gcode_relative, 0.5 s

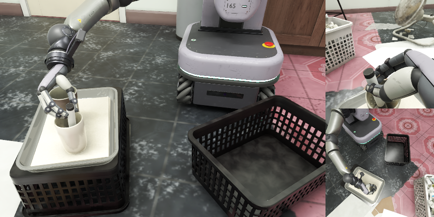R 679 -369 297, 39 66 -64, 86 -51 0, 11, tips 13 26 104, 16 50 105, 4 49 105, -10 42 102. Camera 1085 -74 636, -79 -16 -59, -20 98 0

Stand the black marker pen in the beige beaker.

G91 G1 X0.0 Y0.0 Z0.0 A0.0 B0.0 C0.0 S17.2
M100 (thumb) -1.4 -19.6 5.6
M100 (index) 0.1 15.7 4.9
M100 (middle) -0.2 8.6 1.7
M100 (ring) 0.0 4.1 0.0
